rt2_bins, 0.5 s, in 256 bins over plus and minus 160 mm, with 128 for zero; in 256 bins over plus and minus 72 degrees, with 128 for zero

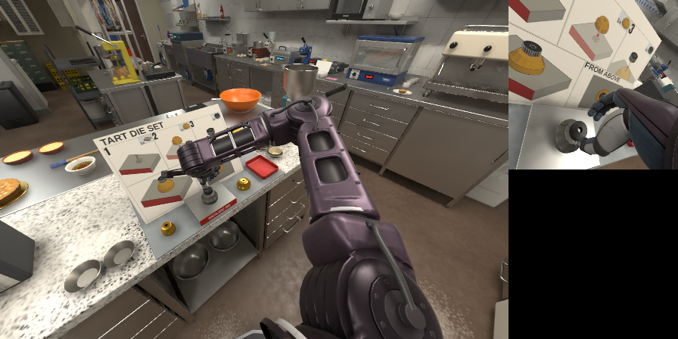R 519 -219 118, 0 0 -100, 81 -59 -1, 35, tips 13 17 104, 20 64 105, 5 65 105, -8 34 55, -18 33 49. Base. Head -43 41. Camera 113 -60 533, 56 -51 -65, -68 -74 0

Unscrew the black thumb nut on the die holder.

0 129 129 120 128 127 95 115 128 128 128 128 128 128 128 128 128 128 128 128 128 128 128 128 128 128 128 128
